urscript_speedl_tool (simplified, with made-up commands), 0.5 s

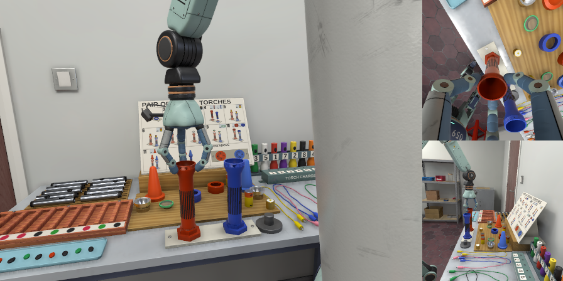R -64 166 561, 0 100 0, 72 0 69, 44, tips 0 -30 146, 26 15 146, -25 15 146. Base. Camera 351, -1 19 98, 100 3 0

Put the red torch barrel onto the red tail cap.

speedl(in_tool([-0.001, -0.001, 0.000, 0.01, 0.00, 2.09]), a=5)
rq_move(203)
set_thumb([0.000, 0.000, 0.000])
set_index([0.000, 0.000, 0.000])
set_middle([0.000, 0.000, 0.000])
set_base([0.000, 0.000, 0.000])
